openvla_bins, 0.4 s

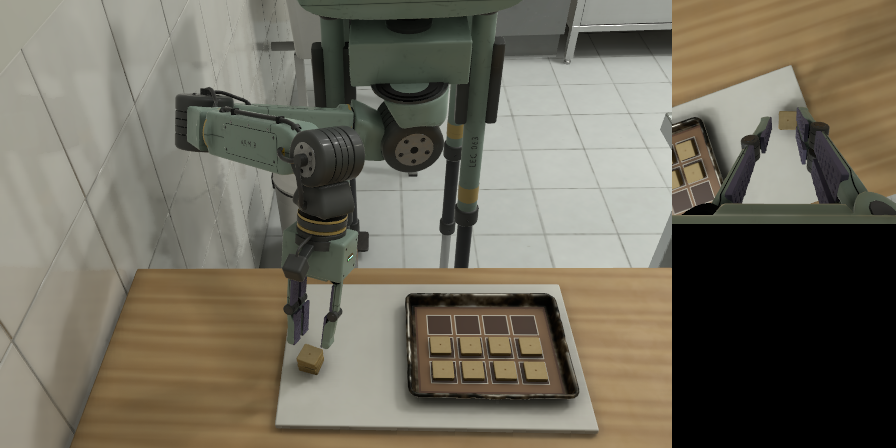R -31 143 856, -8 92 39, -92 -22 33, 31. Camera 772, -6 -73 -68

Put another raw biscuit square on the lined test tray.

123 132 131 128 131 131 66
